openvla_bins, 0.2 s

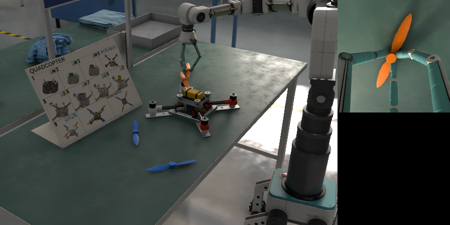R 92 -216 2037, 0 87 49, -99 -7 13, 16, tips 0 -20 199, 10 5 199, -10 6 199. Base. Camera 817, 0 -87 -49

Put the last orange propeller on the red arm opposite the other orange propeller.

128 108 116 128 128 128 1 128 128 128 128 128 128 128 128 128 128 128 128
